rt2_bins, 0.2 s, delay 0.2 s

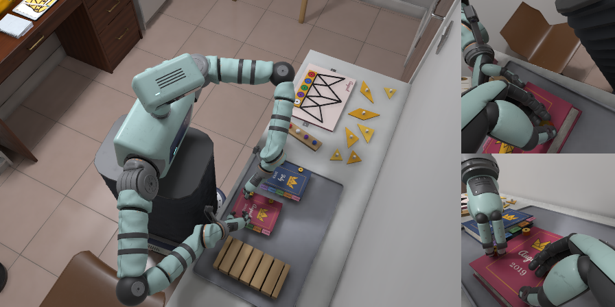R 373 -126 48, -15 69 -71, 97 22 1, 22, tips 13 22 104, 20 57 105, 5 57 105. L 389 -30 46, 0 0 -100, 38 92 0, 7, tips 16 -29 104, 20 -47 104, 6 -50 105. Base. Camera 546 -639 1438, -18 46 -87, 94 33 -2

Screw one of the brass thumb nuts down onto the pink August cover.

0 128 128 128 128 128 128 176 128 128 128 128 128 128 128 128 128 128 128 128 128 128 128 220 128 130 129 128 126 128 128 127 128 128 128 128
